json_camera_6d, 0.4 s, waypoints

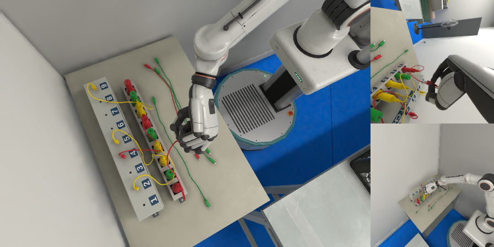R -23 60 639, -67 57 48, 53 81 -24, 0, tips 26 52 153, 26 79 156, 9 65 87, -15 62 78, -32 60 71. Base. Camera 891, 7 -31 -95
{"arm": {"position": [-0.023, 0.060, 0.639], "rotation": [0.526, -0.092, 0.845, 0.529, 0.814, -0.240], "gripper": 0.000, "thumb": [0.026, 0.052, 0.153], "index": [0.026, 0.079, 0.156], "middle": [0.009, 0.065, 0.087], "ring": [-0.015, 0.062, 0.078], "little": [-0.032, 0.060, 0.071]}, "base": [0.000, 0.000, 0.000]}

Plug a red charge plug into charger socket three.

{"arm": {"position": [-0.022, 0.061, 0.640], "rotation": [0.526, -0.093, 0.846, 0.530, 0.813, -0.240], "gripper": 0.000, "thumb": [0.027, 0.058, 0.151], "index": [0.027, 0.071, 0.152], "middle": [0.009, 0.065, 0.087], "ring": [-0.015, 0.063, 0.077], "little": [-0.031, 0.060, 0.072]}, "base": [0.000, 0.000, 0.000]}
